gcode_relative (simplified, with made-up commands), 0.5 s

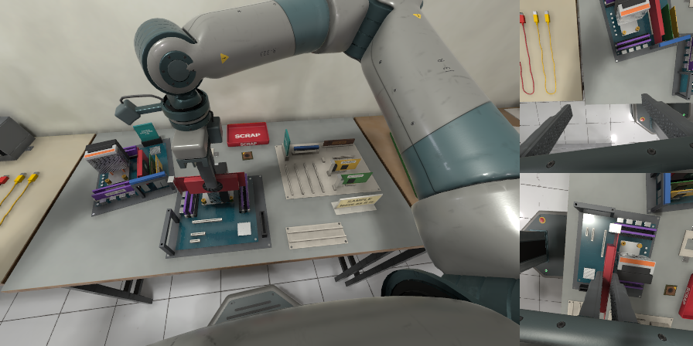R 413 42 201, 0 -1 -100, 99 -10 0, 14. L 426 492 306, 0 0 -100, 3 -100 0, 128. Base. Head -12 52. Camera 128 -13 564, 60 -13 -79, -20 -98 0

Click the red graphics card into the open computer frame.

T1 G91 G1 X-8.4 Y25.2 Z-93.3 A0.0 B0.0 C0.0 S0.0
T2 G91 G1 X0.0 Y-0.1 Z0.1
